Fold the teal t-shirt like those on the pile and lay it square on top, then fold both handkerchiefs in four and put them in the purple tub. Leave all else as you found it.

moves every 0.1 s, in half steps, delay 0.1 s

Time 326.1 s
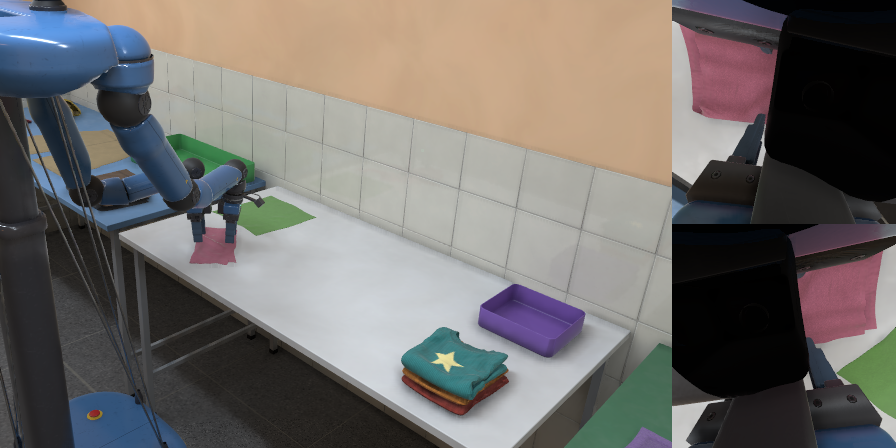C524 R427731732493600499494500600056e407663657 L402731731507600500506499400056e330678690

R496522501 L500524500
R496518501 L500518503
R499514501 L501512501
L501506499
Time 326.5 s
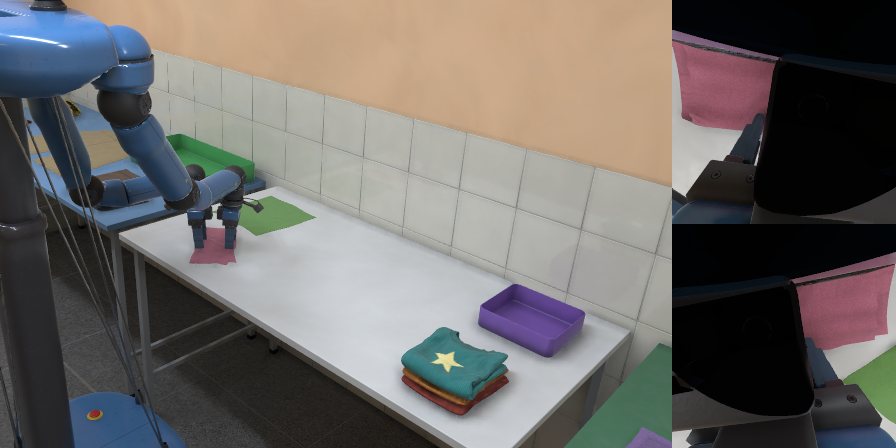C524 R426736733494600499494500600056e407662657 L402736731507600500506500400056e330678690

R501502499
hold
hold
hold
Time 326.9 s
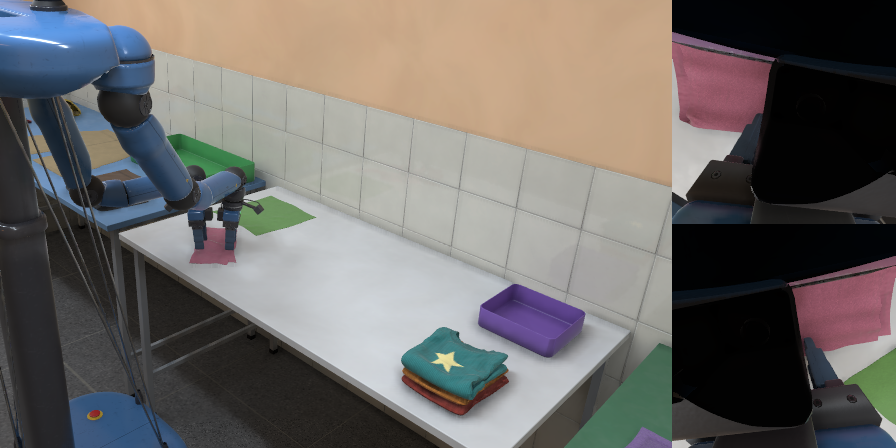C524 R426736732494600500494500600056e407662658 L403736731507600500506500400056e330678690

hold
R501498499
L501500499
hold
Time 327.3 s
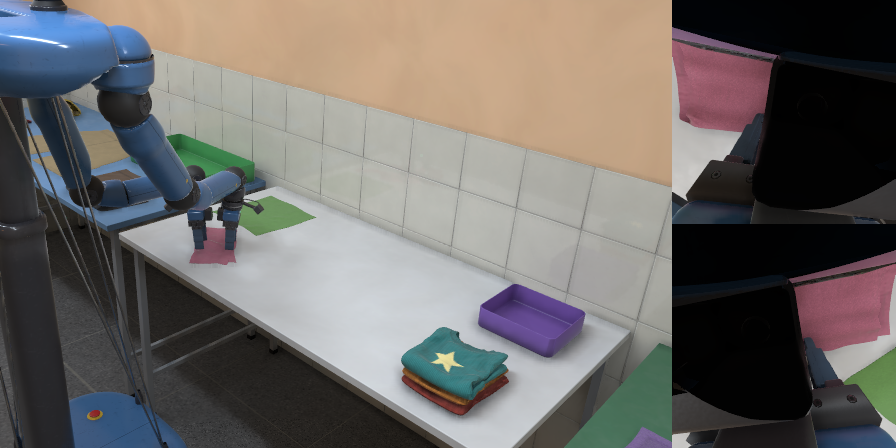C524 R426736732494600500494500600056e407662658 L402736731507600500506500400056e330678690

hold
hold
R500502500 L500500500
R500504500 L500502500
R500504500 L500504500
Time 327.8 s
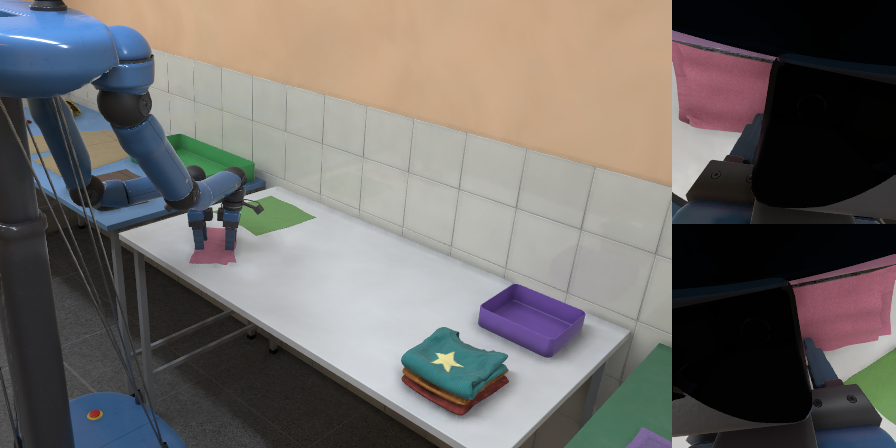C524 R426736732494600499494500600056e407662658 L403736731507600500506500400056e330678690

R500504500
L500506500
R500506500
R500506500499500501494 L500506500500500500494
R497506500 L499506499
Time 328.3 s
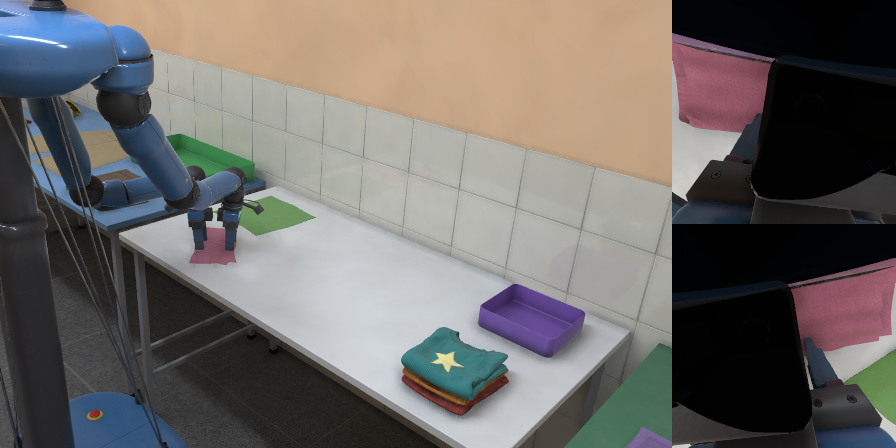C524 R426737732494600500494500600056e407662658 L403736731507600500506500400056e330677690

R497506500500500500490 L497508500500500500490
R496506498
R496508498500500500493 L496506498499500501490
L494506500500500500492
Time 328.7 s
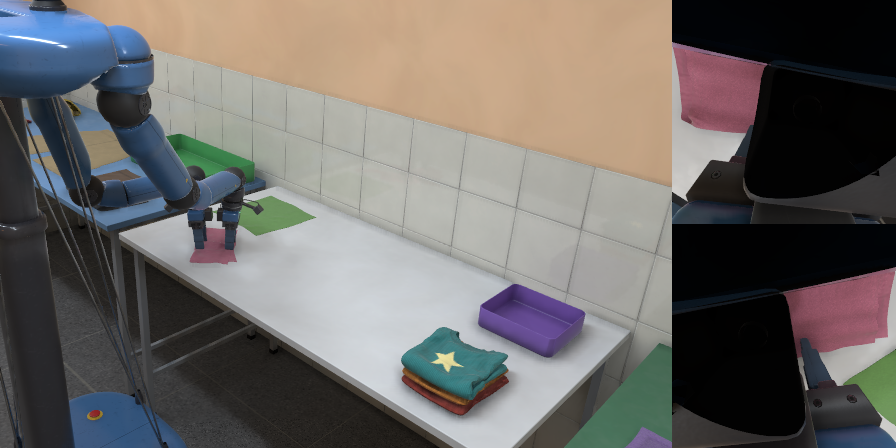C524 R426737732494600499494500600046e407662658 L403736731507600501506500400046e330678690

R497506500500500503494 L496506501500500500490
R496506498 L496508501500500500495
R496508498500500500494 L496508501499500501492
L494508500
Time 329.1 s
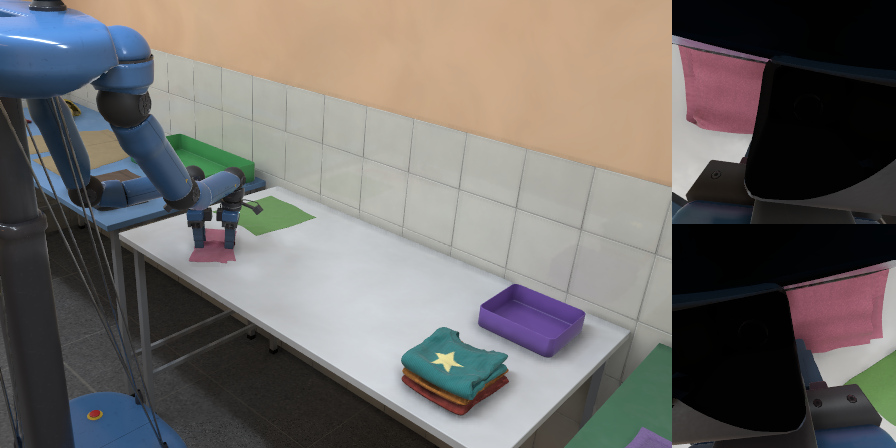C524 R425736732494600500494500600033e407662658 L402736731508600501506500400034e329678689

R496506498499500501495 L496506498500500500494
L494508500
R494508500501500501494 L494508500500500500495
hold
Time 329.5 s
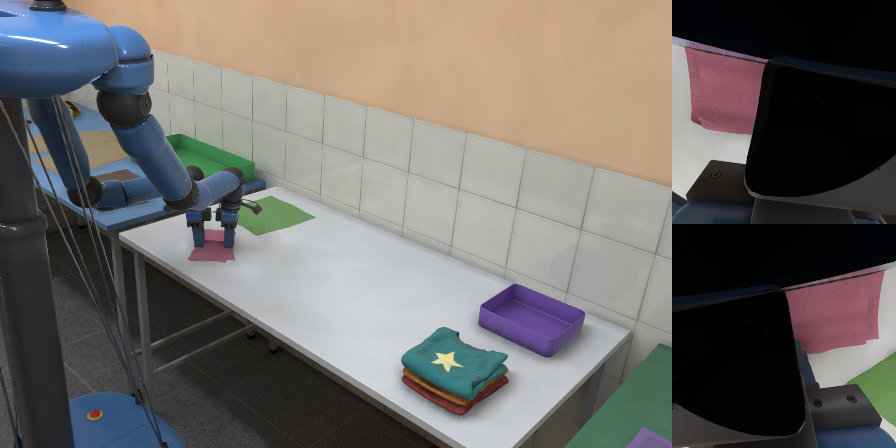C524 R425737732494600499495501600023e406662658 L401736731508600501506500400022e329678689

R496506498499500501494 L496508498499500501494
R496506498
R497506500500500500497 L496508501499500501496
R496508498 L494508500
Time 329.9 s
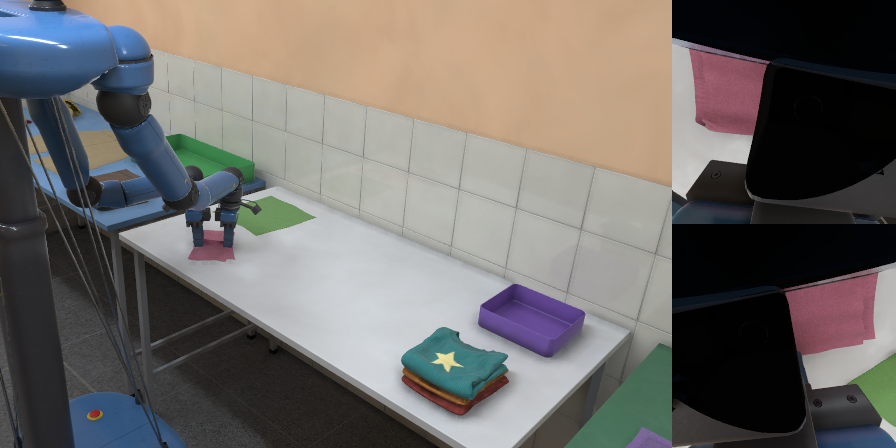C524 R424736732494600499495500600011e406662658 L401736731507600501506500400012e329678689

R496508498499500501495 L494508500
R494508500 L494510500
hold
R497506500 L494508500
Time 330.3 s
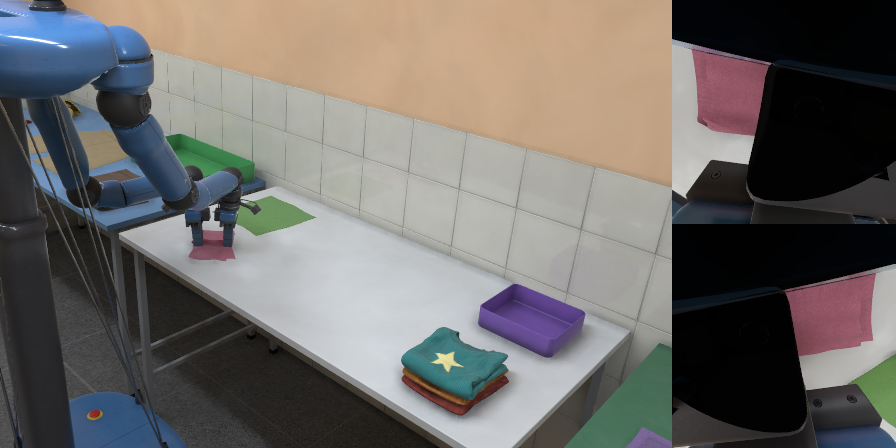C524 R424736732494600499495500600003e406662658 L400736731507600500506500400007e328678689

hold
R499508499 L497510500
hold
hold
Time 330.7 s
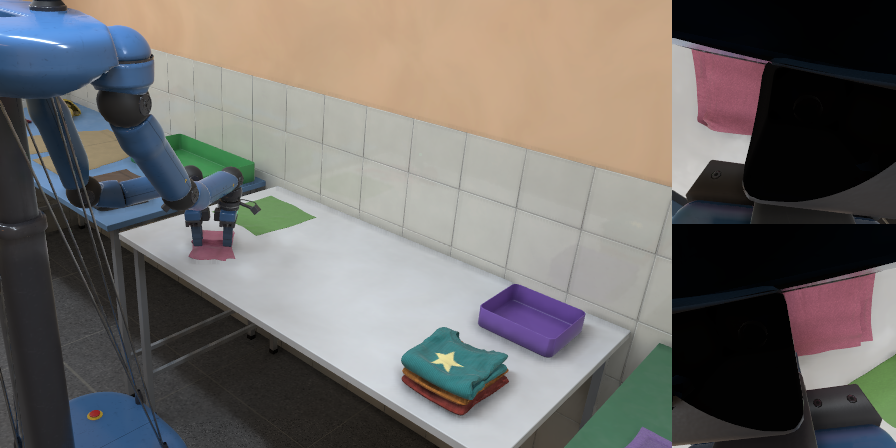C524 R424736732494600499495501600003e406662658 L400736731507600500506500400007e328678689

hold
R499506499 L497508500
R499500499500498500500 L497502500
R499490499 L497492500
R499476499 L497476500
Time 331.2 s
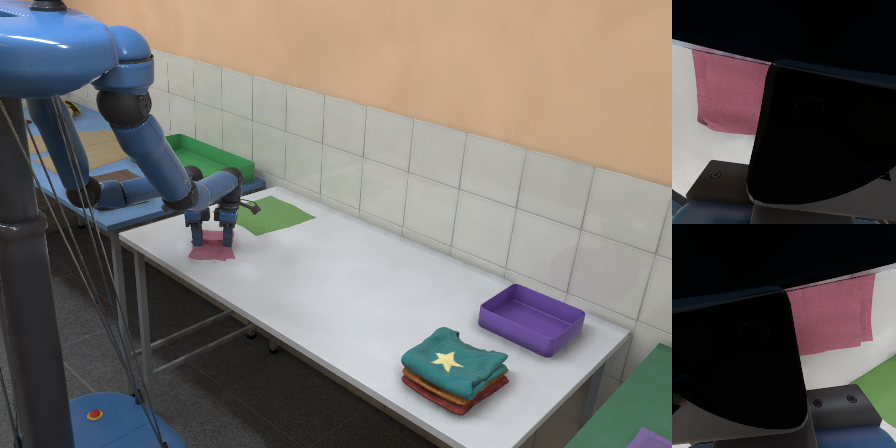C524 R424736732494600499494500600003e406663657 L400736731507600500506500400007e328678689

R500462500501500501500 L499464499500502500495
R500452500504500502500 L500454500503502500500
R500444500507500502500 L501446501506502500500
R500444500508502500500 L501442501508502500500
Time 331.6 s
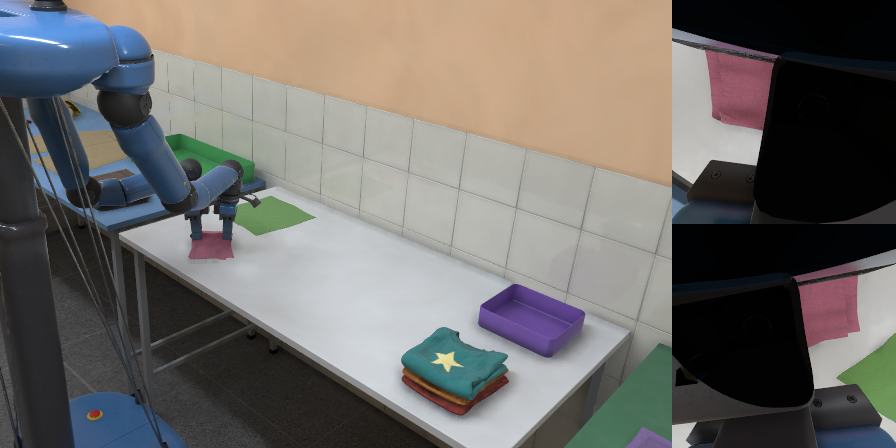C524 R424729732493600501494499600003e405664655 L400729731507600501505500400006e328678689

R503444500511504501500 L501442501514502501500
R504442499514504501500 L504442502515504502500
R506442497516504499500 L504444502514506501500
R509448495516510499500 L508448503516510499500
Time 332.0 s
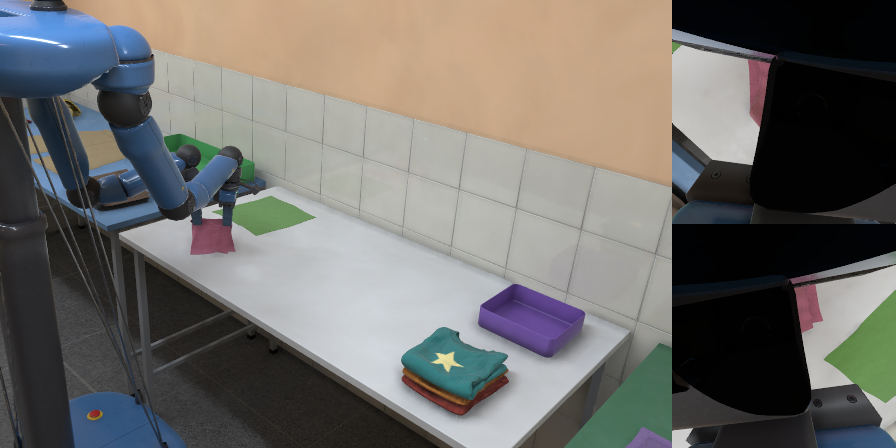C524 R424718732493599508496491600003e405667651 L400718731507599509504508400002e329678688

R512452495516516499500 L511452503517514498500
R516454497517518498500 L515452505517518498500
R521456497519518497500 L519454509517520498500
R524458494517518498500 L524456511519518497500
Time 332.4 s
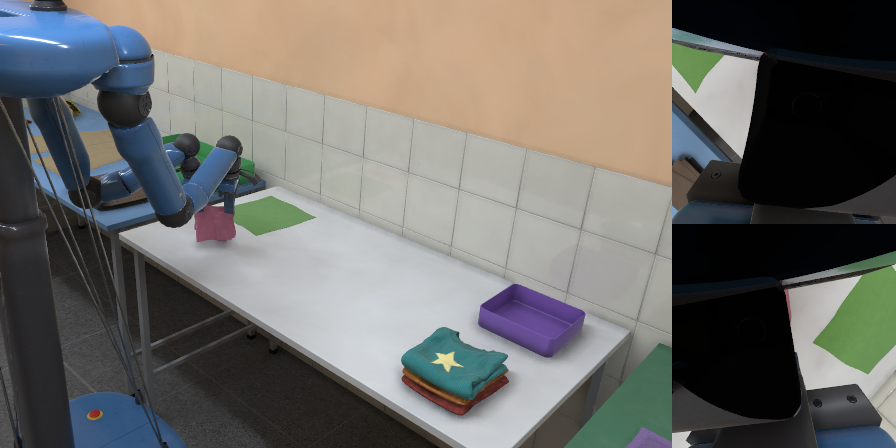C524 R427705731495597523506477597003e404670645 L403705732510597521493522403002e330678688

R524456494517520498500 L526458511519518497500
R526458493517520498500 L529460511517518498500
R527460494519518497500 L530458513517518498500
R527460497517518495500 L532458514517520495500
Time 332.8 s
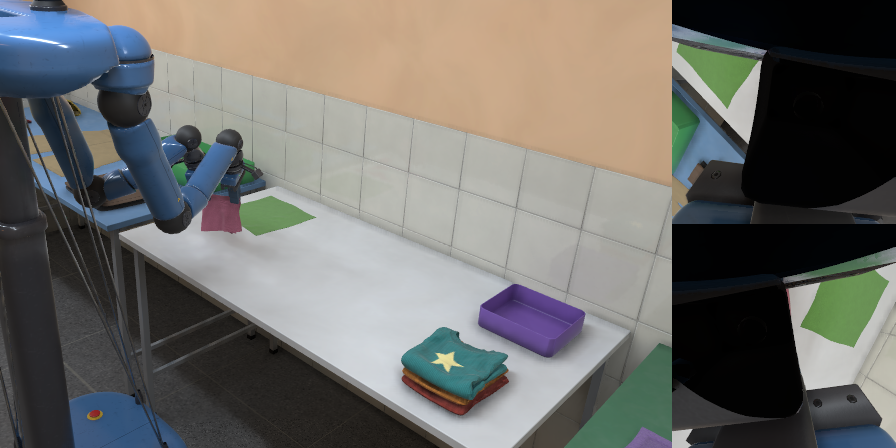C524 R432695730501593536520464591003e405672640 L409695735515593533480535409002e334677688

R526460498516520497500 L533458516517520495500
R528458501516520494500 L533460519516520494500
R531458504515520492500 L537458520515518492500
R532458509513520491500 L540458523513518491500
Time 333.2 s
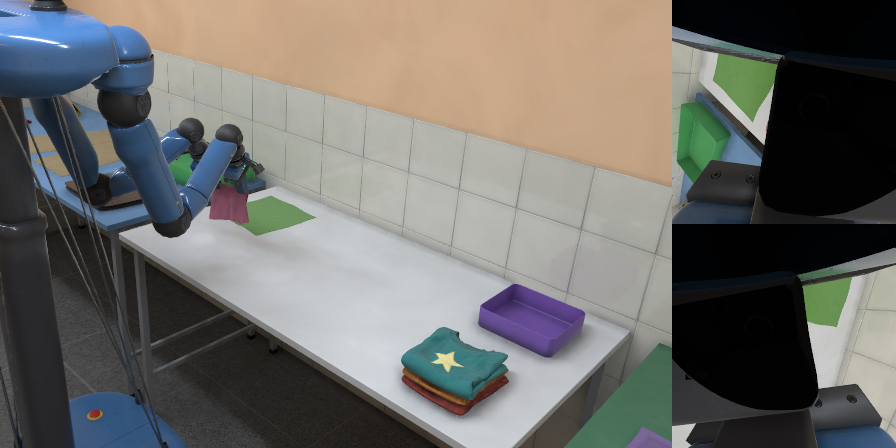C524 R438686730511588547531452582003e405673638 L416686738524588541468547418002e338676689

R533460510513518491500 L541460525513520491500
R535462512513518494500 L541462525513518491500
R535464515513518494500 L541464525513518494500
R536466516512518492500 L543466526513518494500
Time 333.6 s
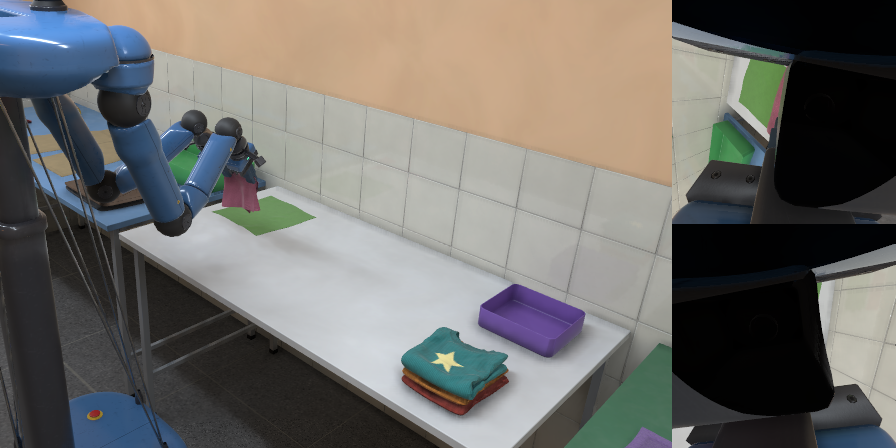C524 R445678731521582553538443573003e405673639 L424678743535582545461556427002e343674692

R537466518512516492500 L542468529512516492500
R536466519512516492500 L542468529512516492500
R534470520512516492500 L542468529512516492500
R530476519510514493500 L537474526510514493500
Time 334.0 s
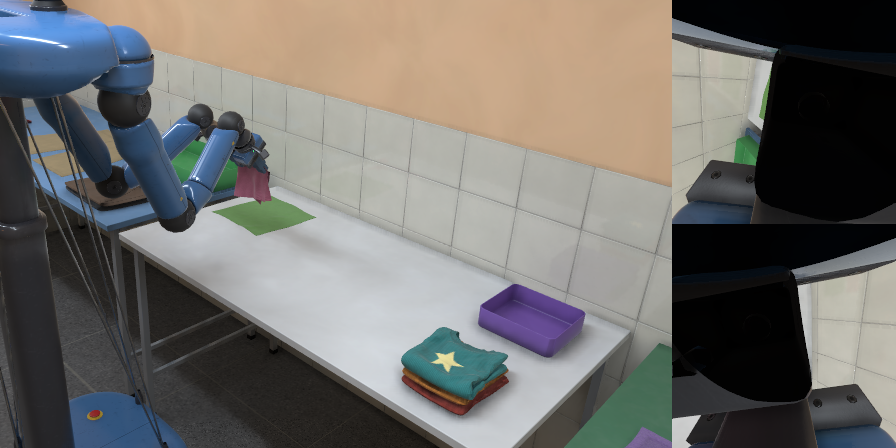C524 R453670735533576556544435562003e407671642 L434671749545576547456565438002e348671695

R525480515507512496500 L530480521509510495500
R518484511506508497500 L522486515506508497500
R512488505506506497500 L515488511503506497500
R507494502 L507492505503504497500
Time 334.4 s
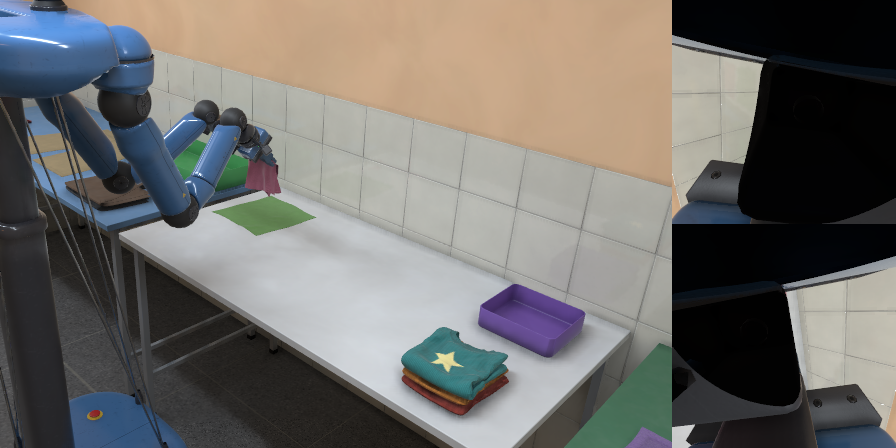C524 R459665739542570557547429553003e408669645 L442665755553571548453571447002e351669698

hold
L499500499
hold
hold
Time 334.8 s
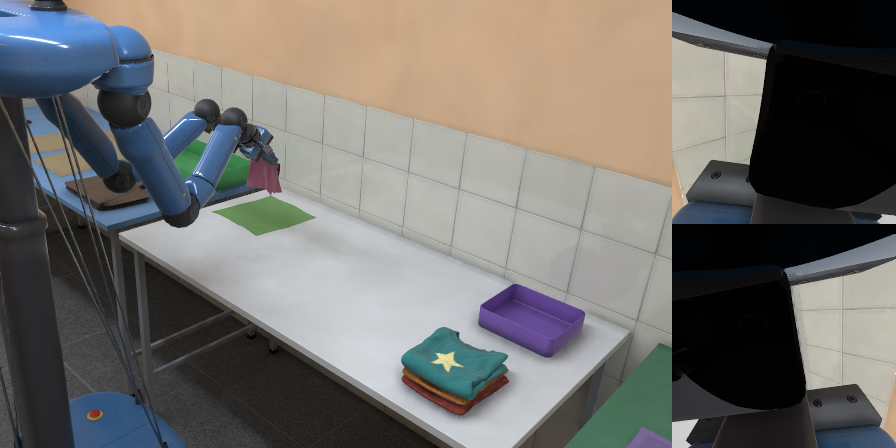C524 R460664740543569558547428551003e408669645 L443664756554569547453572449002e352669698

hold
hold
hold
hold
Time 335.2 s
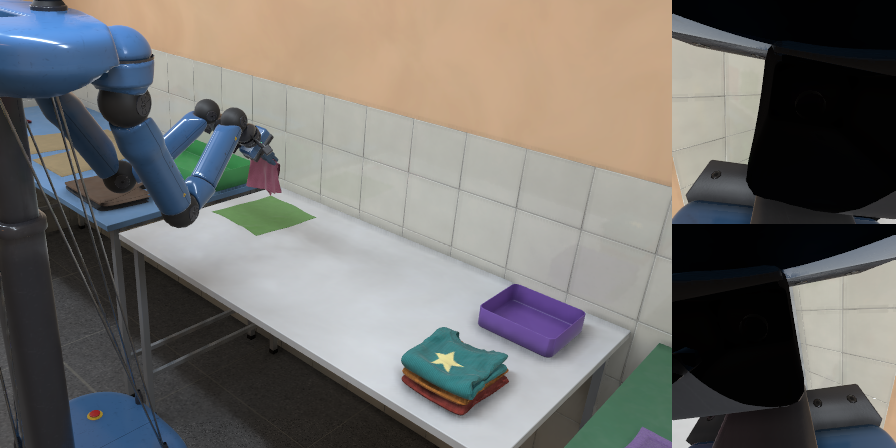C524 R460664740543569558547428551003e408669645 L443665756554569547453572449002e352669698

hold
hold
hold
hold
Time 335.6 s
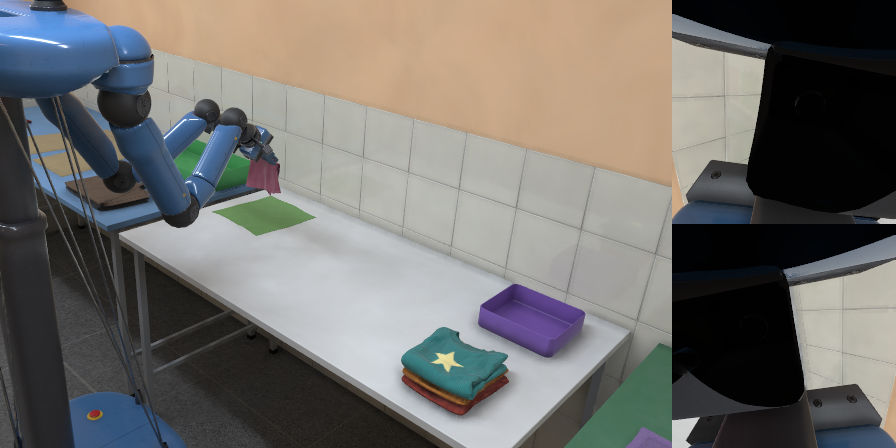C524 R460664740543569558547428551003e408669645 L443665756554569547453572449002e352669698

hold
B500497500
B501493500
B501489500
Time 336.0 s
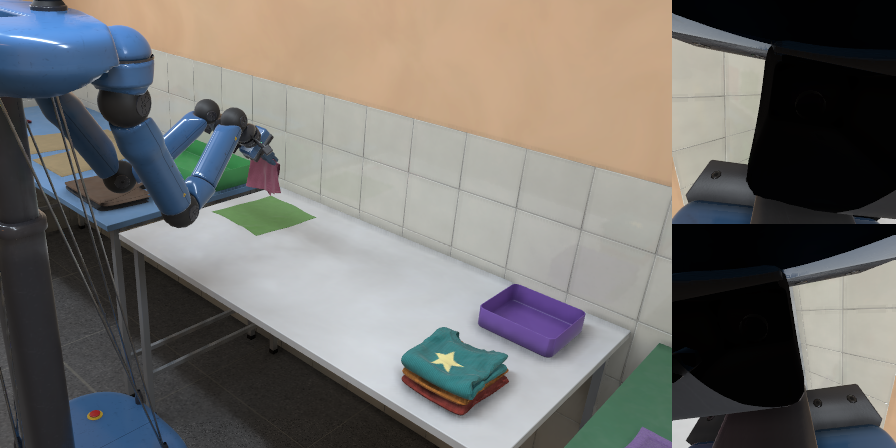C524 R460664740543569558547428551003e409669645 L443665756554569547453572449002e352669698

B501484500
B502479500
B503474500
B503470500
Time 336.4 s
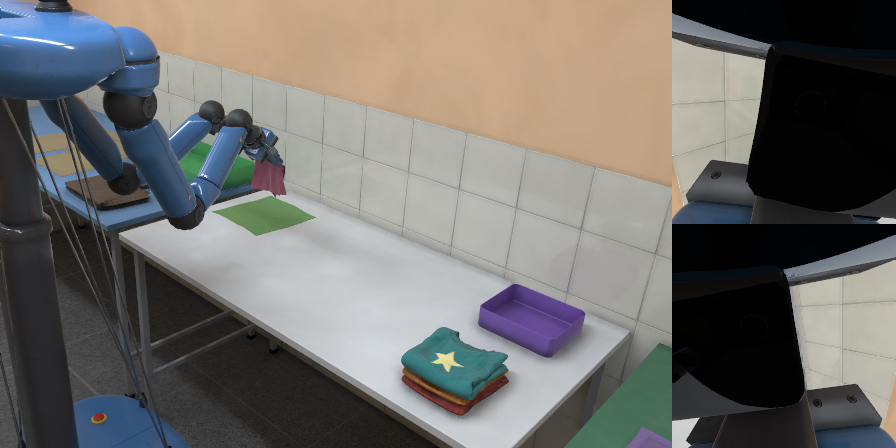C524 R466664735543569558547428551003e414669641 L448665752554569547453572449002e357669694

B503465500
B503462501
B504458501
B504454500
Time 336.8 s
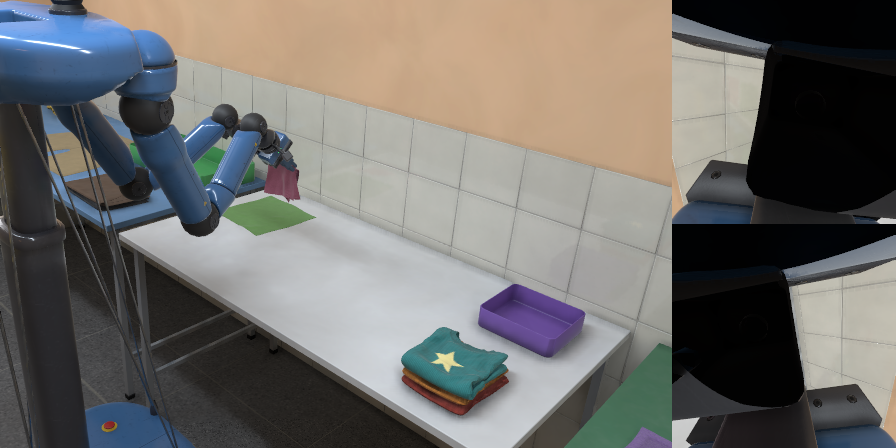C524 R478664726543569558547428551003e426669632 L460665742554569547453572449002e369669685

B504450500
B505447500
B505444500
B505441500
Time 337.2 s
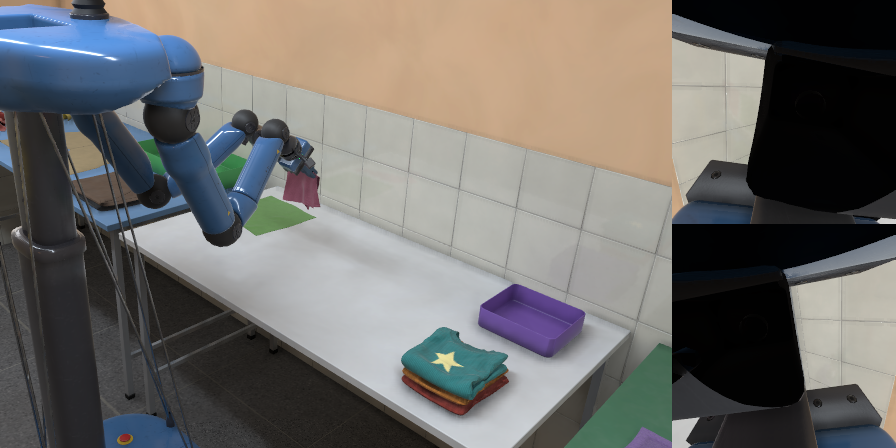C524 R495664713543569558547428551003e443669619 L478665729554569547453572449002e386669671

B505439501
B506437501
B506435500
B506433500
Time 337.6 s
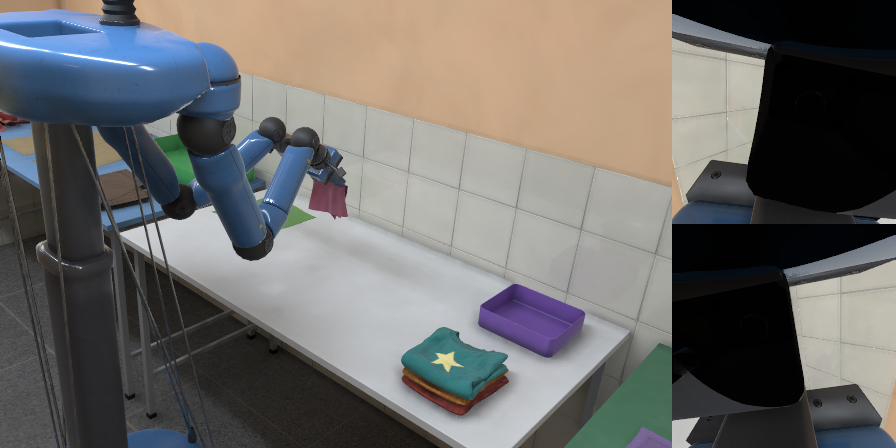C524 R514664699543569558547428551003e465669602 L496665715554569548453572449002e408669655

B506432500
B507432500
B507431500
B506430501
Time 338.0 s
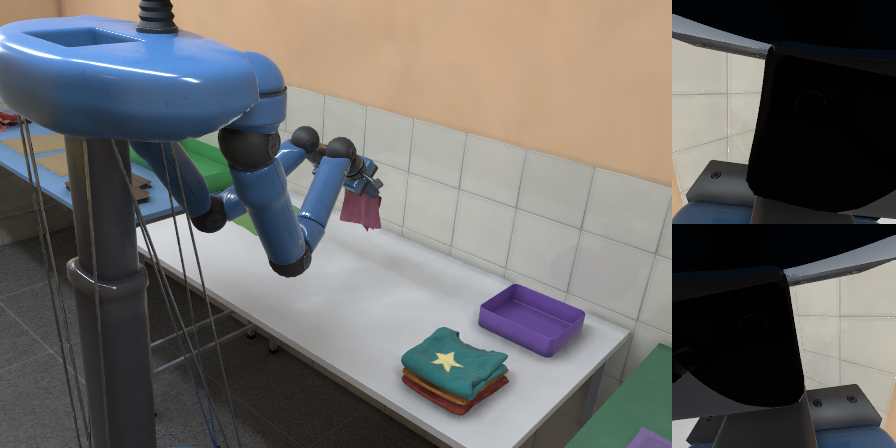C524 R541664678543569558547428551003e489669584 L523665694554569548453572449002e432669637

B506430501
B506432500
B506433500
R499498501 B506433500
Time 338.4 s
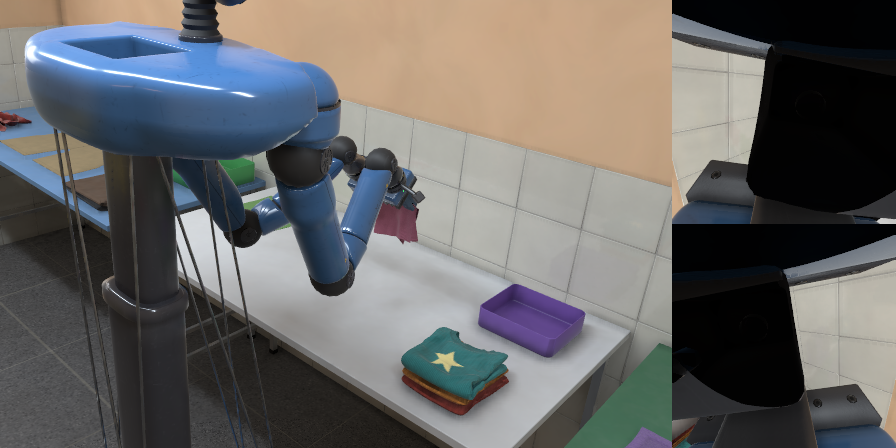C524 R566664659543569558547428551003e514669565 L548665675554569548453572449002e457669618

B506434501
B506436501
B506439500
B505442500
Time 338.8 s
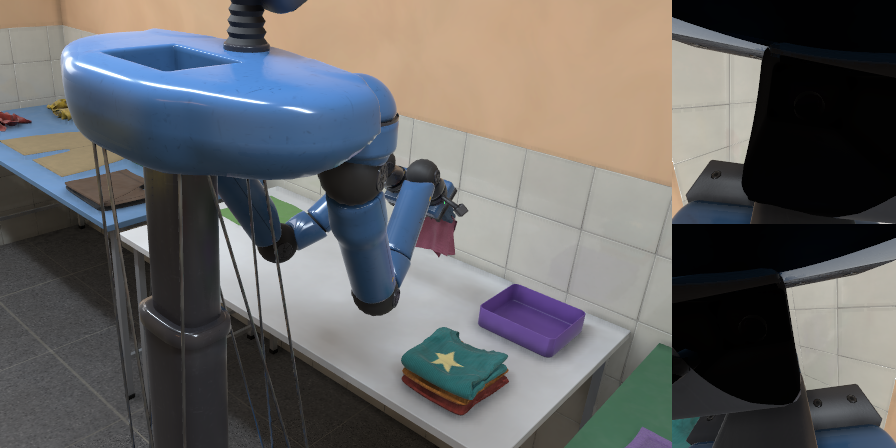C524 R589664642542569558547428551003e537669547 L571665658554569548453572449002e480669600

B505444500
B505447500
B505450500
B504453501
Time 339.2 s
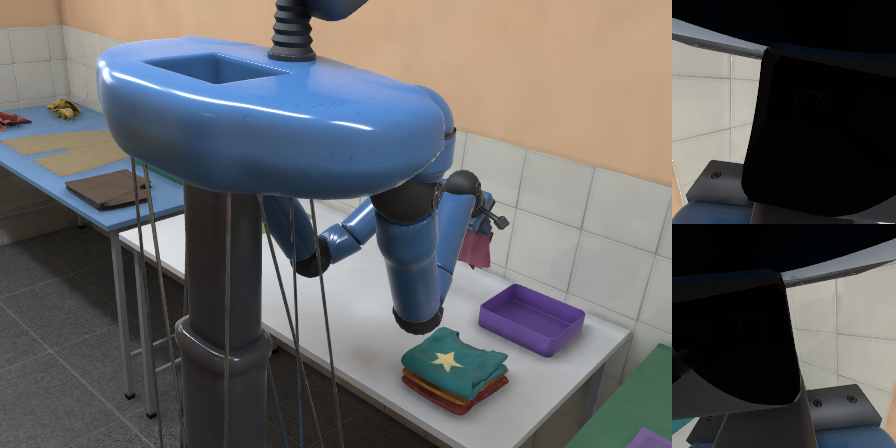C524 R609664627542569558547428551003e558669532 L591665642554569548453572449002e500669585

B504457501
B503461500
B503465500
B503469500
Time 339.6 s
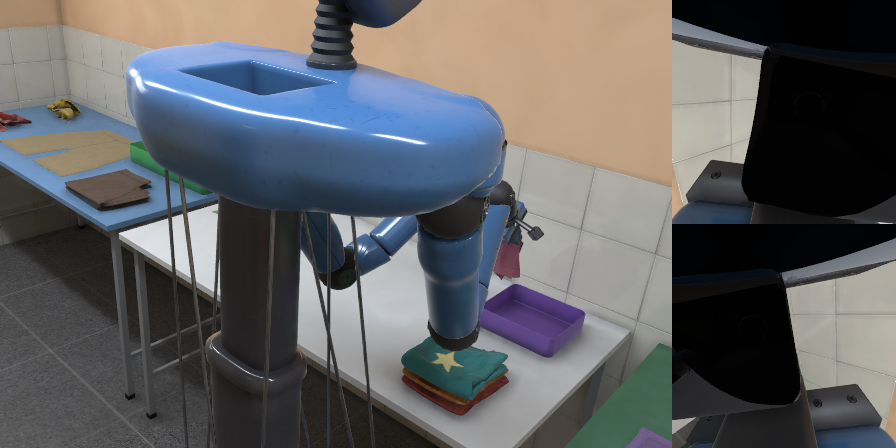C524 R623664616542569558547428551003e573669521 L605665632554569548453572449002e516669573

B502474500
B502479500
B502484500
B501488500
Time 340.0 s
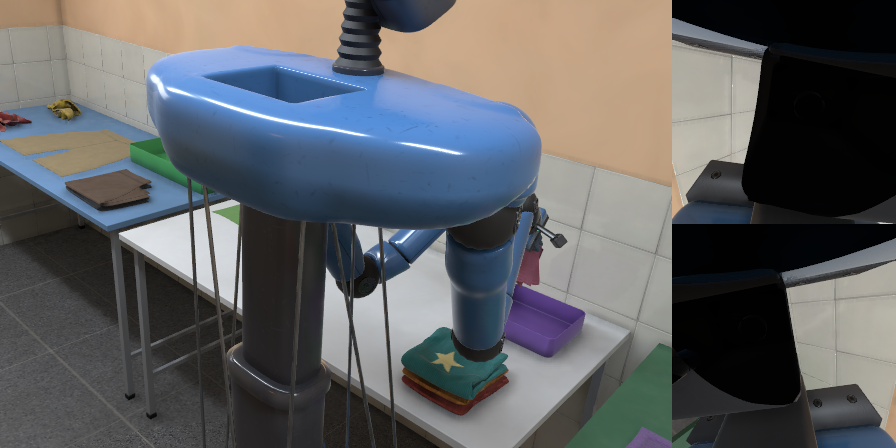C524 R634664608542569558547428551003e583669513 L617665623554569548453572449002e525669566

B500493500
hold
hold
hold
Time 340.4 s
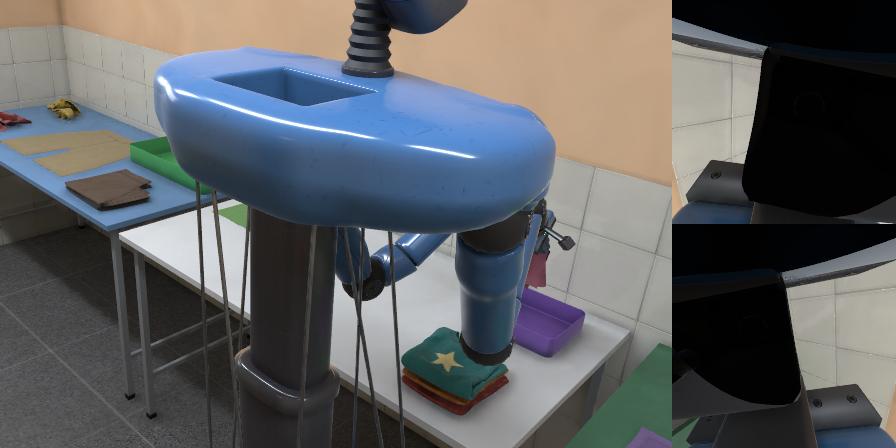C524 R637664606542569558547428551003e586669511 L619665621554569548453572449002e528669564

hold
hold
hold
hold
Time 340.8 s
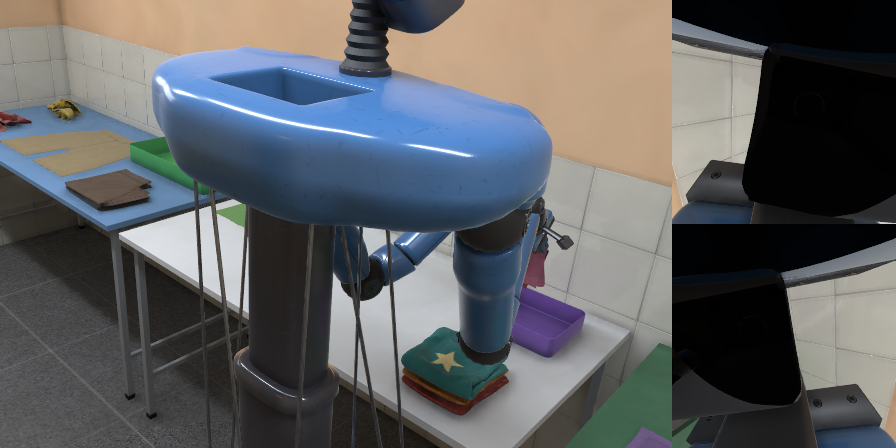C524 R636664606542569558547428551003e585669511 L619665622554569548453572449002e528669564

R499506499e500506500 L500506500e500506500
R499520501e500520500 L499520501e500520500
R499534501e500534500 L499534501e500536500
R500546500e499542499 L500546500e496544498
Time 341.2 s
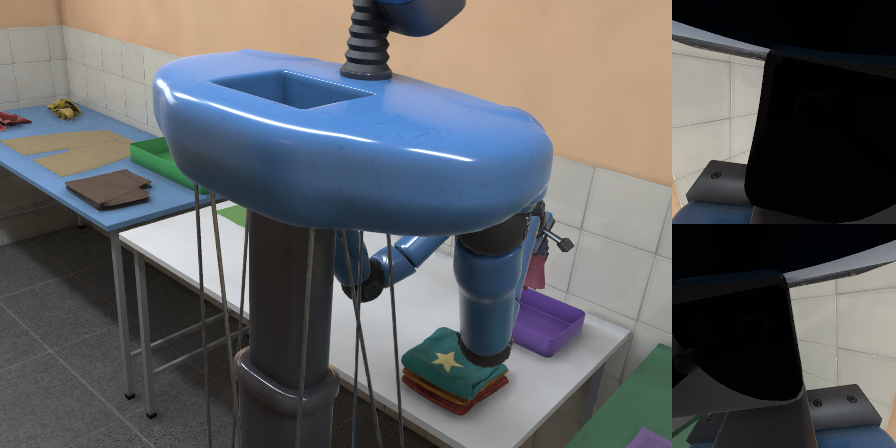C524 R636666606542569558547428551003e585671511 L619667622554569548453572449002e528670564

R501552499e497544494 L501552499e494544497
R501544499e500542497 L501544499e499542499
R500538500e500540500 L499536499e500540500
R499536499e500538500 L497536500e500540500
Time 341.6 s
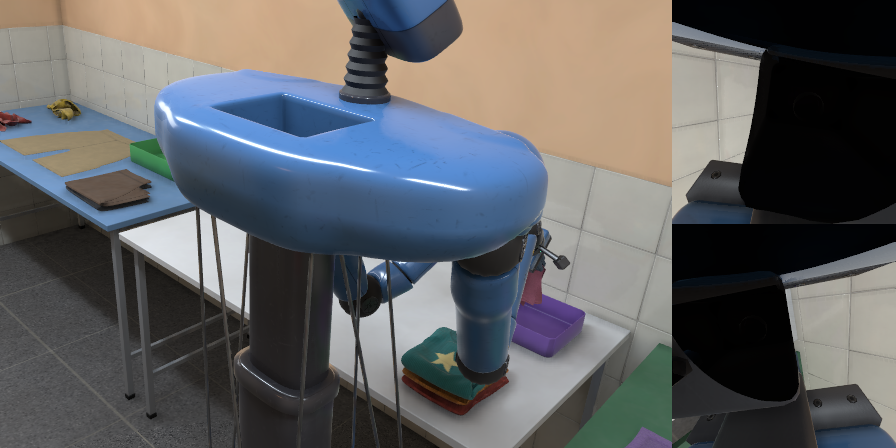C524 R637677606542569558547428551003e585681510 L619678622554569548453572449002e527680563

R499536499e500540500 L500538500e500540500
R500536500e501540501 L500536500e501540501
R500528500e503538506 L500528500e506538503
R500514500e503522506 L500512500e506522503
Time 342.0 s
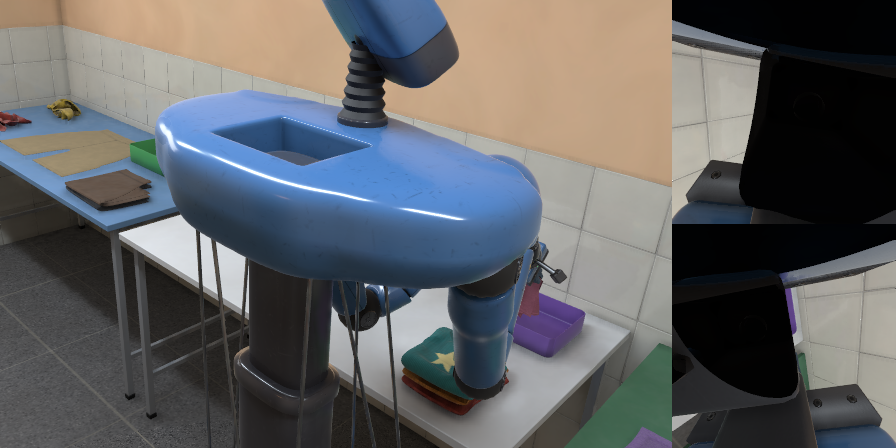C524 R636686606542569558547428551003e585689510 L619686622554569548453572449002e527689563

hold
hold
hold
hold
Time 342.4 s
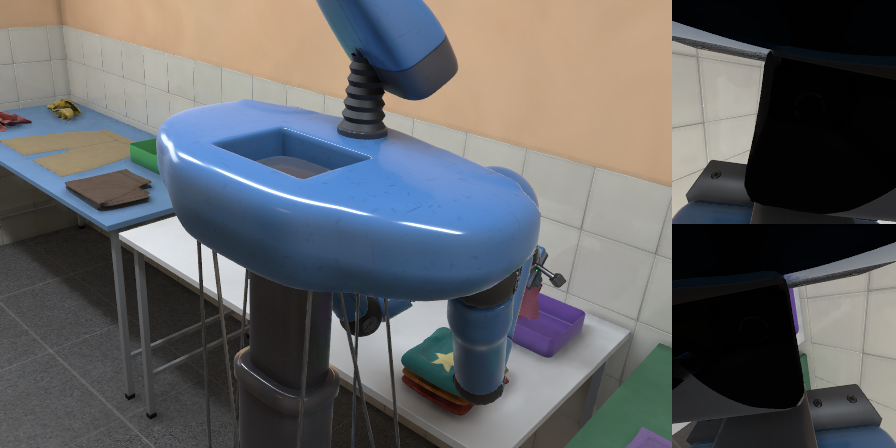C524 R637687606542569558547428551003e585692511 L619688622554569548453572449002e528692564

hold
hold
hold
hold
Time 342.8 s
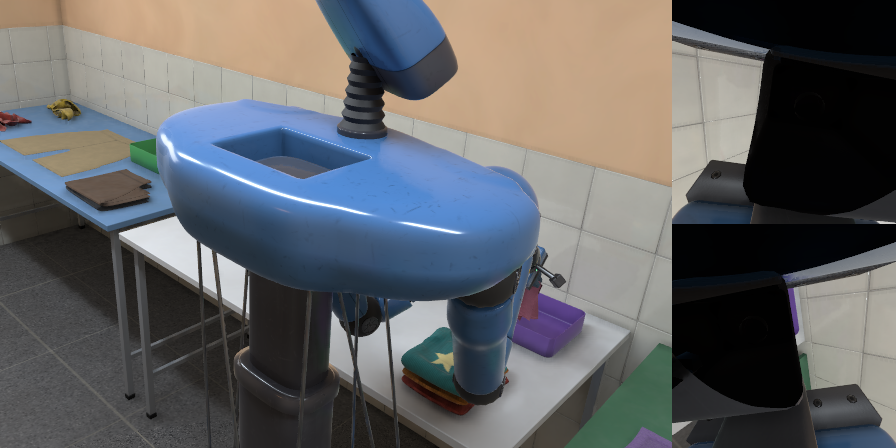C524 R637687606542569558547428551003e585692511 L619688622554569548453572449002e528692564

hold
hold
hold
hold
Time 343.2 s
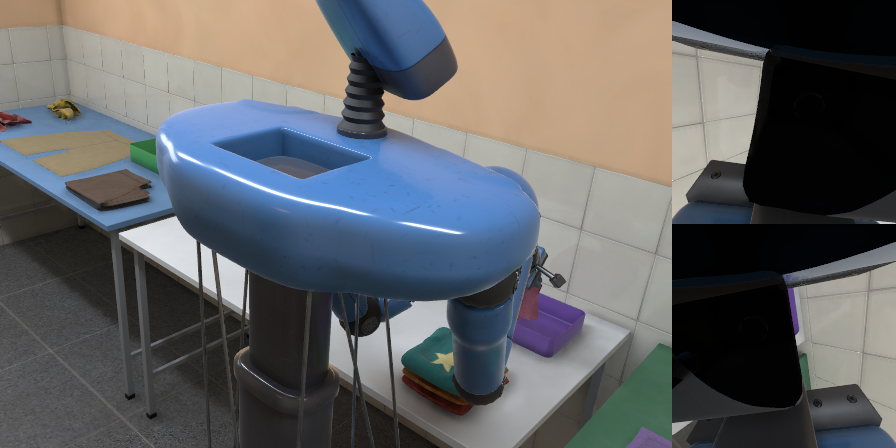C524 R636687606542569558547428551003e585692511 L619688622554569548453572449002e528692564

hold
hold
hold
hold
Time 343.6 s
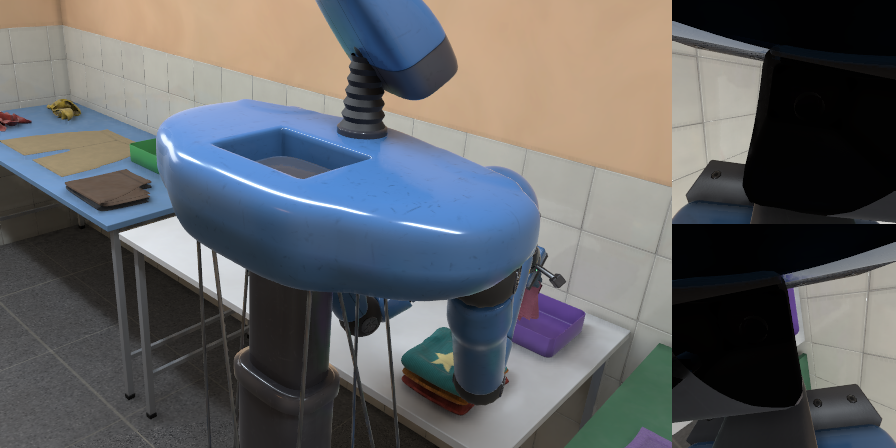C524 R636687606542569558547428551003e585692511 L619688622554569548453572449002e528692564

R501500501 L501500501
R508500506501500499500 L508500509501500499500
R516498515503500497500 L516498515
R527498527503500497500 L526498525503500497500
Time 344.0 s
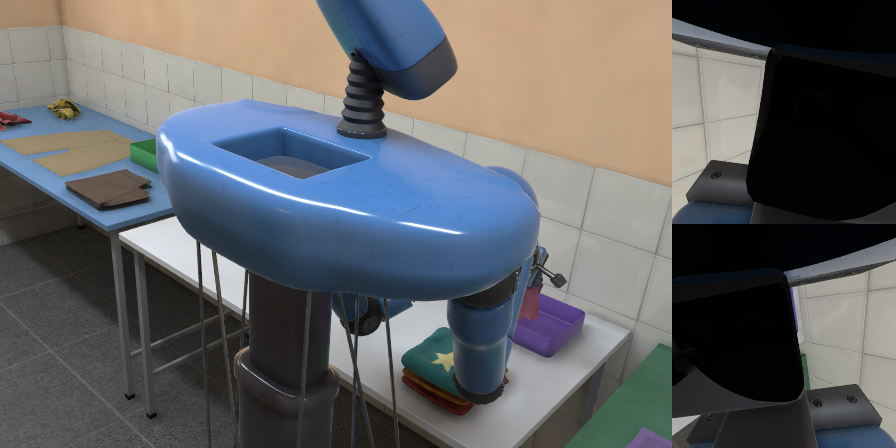C524 R637688606543569559546428551003e586692511 L620688622554569548453572449002e529691564

R536500534504500496500 L535500536504500496500
R539500537506500495500 L538500539506498495500
R536500537506500495500 L538498536506498495500
R536498537506500495500 L538498536506500495500
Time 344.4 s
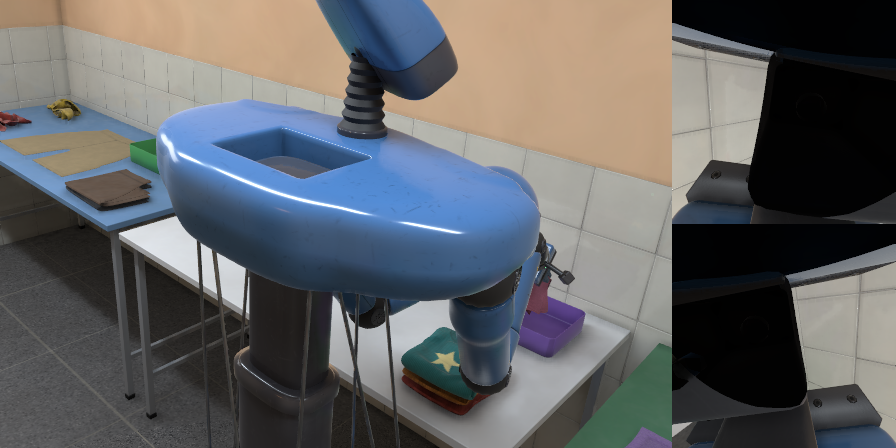C524 R645688615545565561544425549003e589689515 L628688630556566551456575451002e533688567

R538498536504500496500 L536498537506500495500
R538498536504500496500 L536498537506498495500
R538500536506500495500 L536500537504498496500
R538502536506500495500 L538500536506500495500
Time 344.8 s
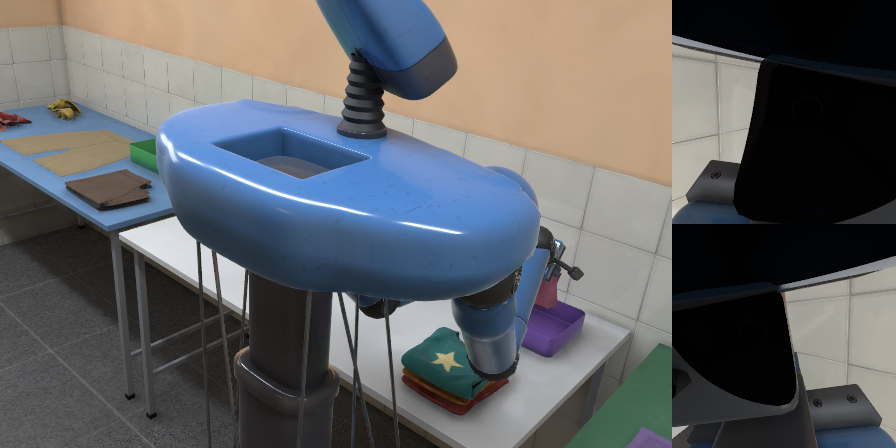C524 R653687622546562563542422546003e593685520 L635688638557562553459578453002e538684571

R538500536506500495500 L538498536507500493500
R538500536507500493500 L535500536507500493500
R535502536507500493500 L535502536507500493500
R535502536507500493500 L538502536507500493500
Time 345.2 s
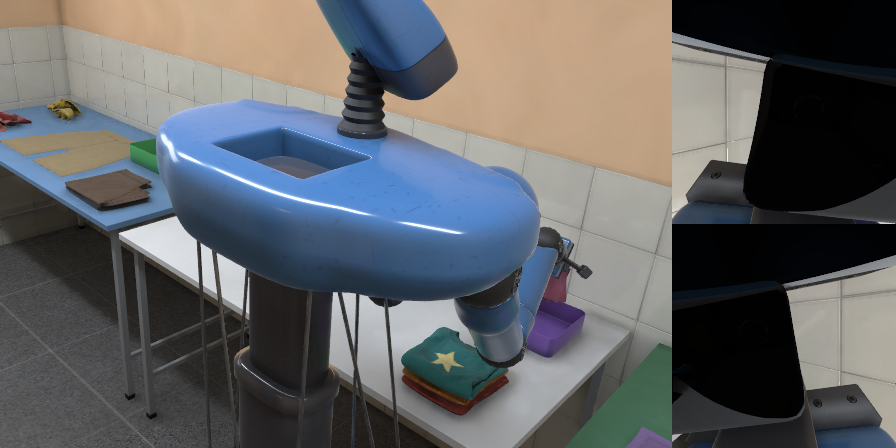C524 R662688630549557566539418543003e597680525 L644688646560557556462582457002e543678575

R538502536509500492500 L538504536507500493500
R538506536509500492500 L536506534507500493500
R535508536507500493500 L535508536509500492500
R535510536507500493500 L536510537509500492500
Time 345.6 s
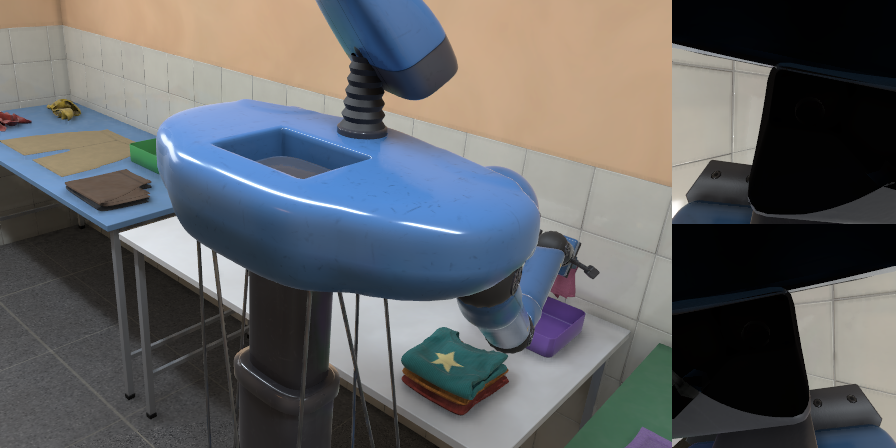C524 R671689640552550569533413537003e601674530 L653689655563550560467586462002e548672579

R535514536509500492500 L535514536509500492500
R531522531509500492500 L529522533509500492500
R523530525509500492500 L523530525507500493500
R509538510506500495500 L509540510506500495500
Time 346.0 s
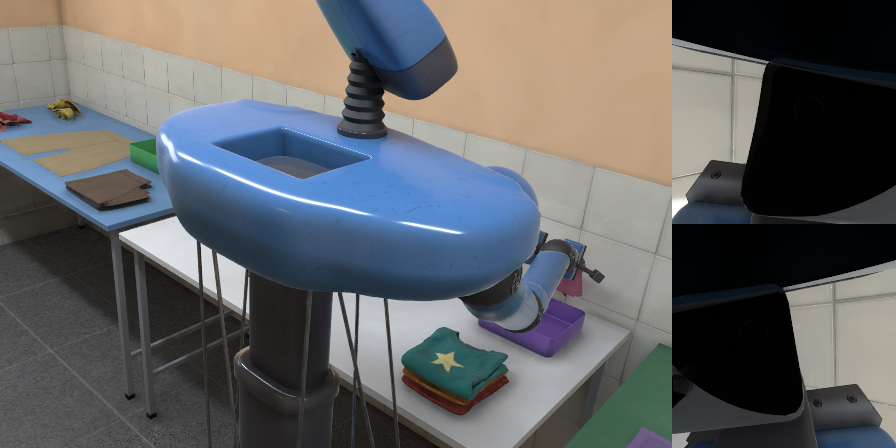C524 R678693646554544572529410533003e605666535 L660693662565543563471590467002e554662584

R496544496503500497500 L496546496
R485546484499500501500 L487546482499500501500
R479542476493500507500 L480542475493500507500
R475536469490500509500 L473538470491500511500
